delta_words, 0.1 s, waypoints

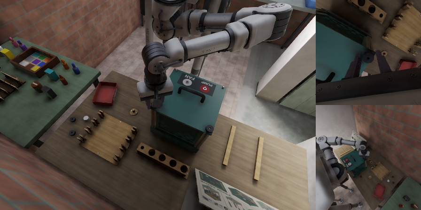R 3 497 325, 0 100 0, -96 0 -28, 38. Base. Camera 748, 3 84 54, 100 -3 0

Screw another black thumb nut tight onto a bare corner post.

R right 0 ccw 41 close 16 B499500500
